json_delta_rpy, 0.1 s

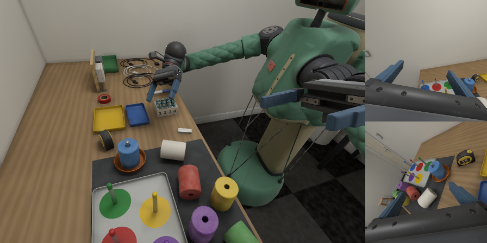R 741 211 197, 35 80 -49, 65 -59 -48, 110. L 559 595 432, 98 18 -7, 13 -91 -40, 110. Camera 773 789 592, -16 -73 -66, -99 15 8

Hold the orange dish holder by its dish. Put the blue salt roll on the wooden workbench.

{"right": {"position": {"x": 14.0, "y": 8.3, "z": -15.4}, "rotation": {"roll": -2.1, "pitch": 0.2, "yaw": -0.8}}, "left": {"position": {"x": 0.1, "y": -0.1, "z": 0.0}}}
